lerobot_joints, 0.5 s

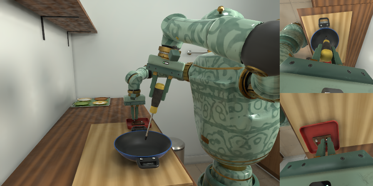R joints 101 58 -93 123 -127 105 -57, 437 -244 63, -1 0 -100, 100 -3 -1, 8. L joints 125 43 -80 123 -115 116 109, 436 142 263, 23 -8 -97, 88 -40 25, 29. Torso joints 223. Base. Camera 621 698 384, -22 -96 -19, -97 22 -1
{"right_j1.pos": 100.7, "right_j2.pos": 58.3, "right_j3.pos": -92.6, "right_j4.pos": 123.4, "right_j5.pos": -126.8, "right_j6.pos": 105.4, "right_j7.pos": -56.6, "right_grip.pos": 8, "left_j1.pos": 125.0, "left_j2.pos": 43.4, "left_j3.pos": -80.3, "left_j4.pos": 123.0, "left_j5.pos": -114.8, "left_j6.pos": 116.3, "left_j7.pos": 109.0, "left_grip.pos": 27, "t1.pos": 222.6, "forward.pos": 0.0, "left.pos": 0.0, "turn_left.pos": 0.0}

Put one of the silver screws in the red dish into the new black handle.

{"right_j1.pos": 103.7, "right_j2.pos": 41.8, "right_j3.pos": -89.2, "right_j4.pos": 116.8, "right_j5.pos": -125.1, "right_j6.pos": 111.0, "right_j7.pos": -46.5, "right_grip.pos": 7, "left_j1.pos": 125.1, "left_j2.pos": 43.4, "left_j3.pos": -80.3, "left_j4.pos": 123.0, "left_j5.pos": -114.8, "left_j6.pos": 116.3, "left_j7.pos": 109.0, "left_grip.pos": 18, "t1.pos": 222.6, "forward.pos": -0.1, "left.pos": 0.0, "turn_left.pos": 0.0}
